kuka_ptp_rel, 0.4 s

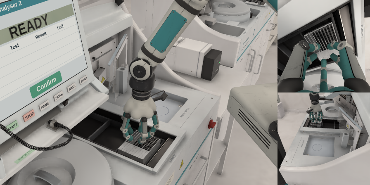R joints -60 42 109 3 28 -90, 308 436 81, -1 3 -100, -83 55 3, 43, tips 0 -30 147, 28 -9 146, 17 24 147, -17 24 146, -28 -9 147. Torso joints 878. Camera -553 695 792, 82 -24 -52, -26 -96 4

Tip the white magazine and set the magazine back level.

PTP_REL {A1 -0.66, A2 -0.42, A3 0.07, A4 -2.69, A5 0.98, A6 14.04}
GRIP(44.0)
